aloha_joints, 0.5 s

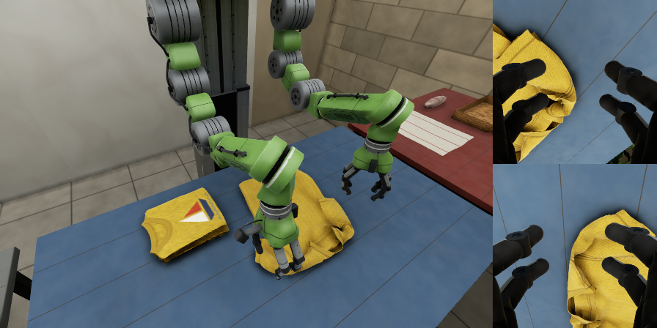R joints 0 15 31 73 127 139 -53, 602 -202 119, 18 -1 -98, -98 1 -18, 55, tips 18 -36 146, 18 35 147, -18 35 147, -18 -35 146. L joints -7 0 59 54 48 -135 -88, 567 147 119, 12 3 -99, 81 57 12, 53, tips 18 34 147, 18 -34 147, -18 -34 147, -18 34 147. Torso joints 717. Base. Camera 762 -388 612, -63 40 -67, 51 86 2
[-0.128, 0.005, 1.035, 0.935, 0.835, -2.362, -1.537, 0.42, 0.018, 0.034, 0.147, 0.018, -0.034, 0.147, -0.018, -0.034, 0.147, -0.018, 0.034, 0.147, 0.006, 0.262, 0.542, 1.271, 2.211, 2.422, -0.927, 0.44, 0.018, -0.036, 0.146, 0.018, 0.035, 0.147, -0.018, 0.035, 0.147, -0.018, -0.035, 0.146, 0.717, 0.000, 0.000, 0.000]

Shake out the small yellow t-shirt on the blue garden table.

[-0.197, -0.039, 1.112, 0.835, 0.840, -2.340, -1.111, 0.40, 0.018, 0.033, 0.147, 0.018, -0.033, 0.147, -0.018, -0.033, 0.147, -0.018, 0.033, 0.147, -0.043, 0.269, 0.527, 1.264, 2.209, 2.419, -0.875, 0.39, 0.018, -0.033, 0.146, 0.018, 0.033, 0.147, -0.018, 0.033, 0.147, -0.018, -0.032, 0.146, 0.717, 0.000, 0.000, 0.000]
